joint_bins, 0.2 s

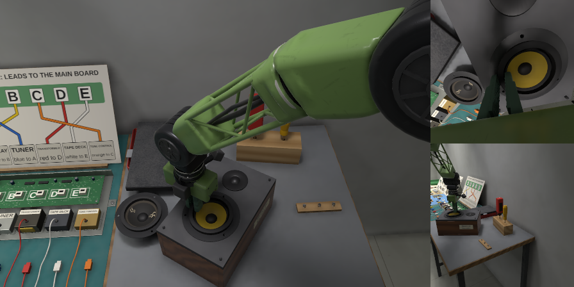R joints -14 37 100 -1 44 -95, 836 194 118, -1 -1 -100, -94 -33 1, 12. Torso joints 565. Base. Camera 423 446 840, 55 -42 -72, -63 -78 -2

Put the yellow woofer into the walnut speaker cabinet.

128 128 128 128 128 128 61 128 128 128 128
